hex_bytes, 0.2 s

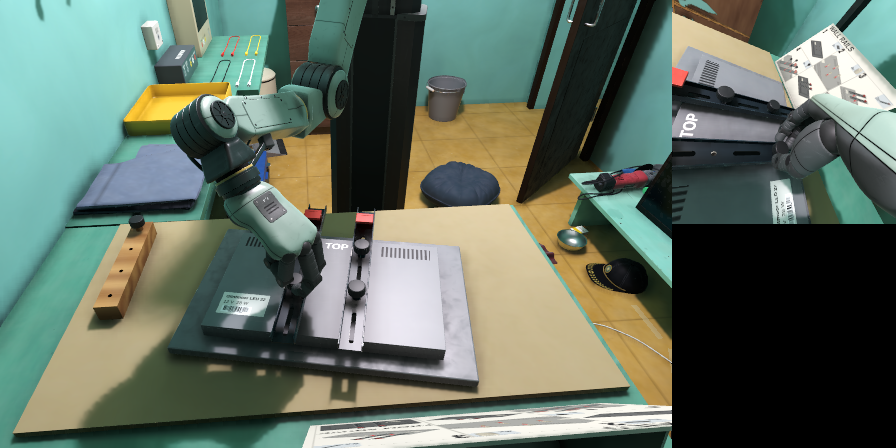R -72 487 476, 0 100 -1, 79 0 -61, 18, tips 20 37 148, 31 74 149, 8 74 149, -13 52 68. Base. Camera 595, -1 62 78, 100 1 0

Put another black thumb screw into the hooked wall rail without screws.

8038057F78018009E2F9B800800800800800800800800800800800800800800800
